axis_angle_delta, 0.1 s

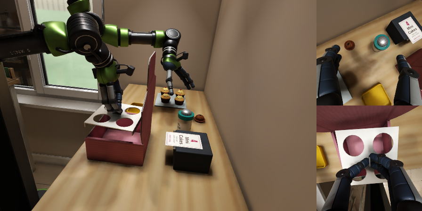R 445 50 155, 24 0 -97, 5 -100 1, 0, tips 0 -7 145, 12 9 146, -12 8 146. L 622 302 164, 52 -29 -80, -45 -89 3, 126, tips 0 75 145, 12 -74 147, -12 -74 147. Base. Camera 672 -443 418, -17 89 -42, 97 22 8

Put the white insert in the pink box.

right position: 0.6 1.8 -1.2; rotation: 0.10 0.03 0.99 4.5; thumb: 0.0 0.8 -0.3; index: 0.0 -0.6 -0.3; middle: 0.0 -0.7 -0.3
left position: 0.0 0.0 0.0
base: 0.0 0.0 0.0
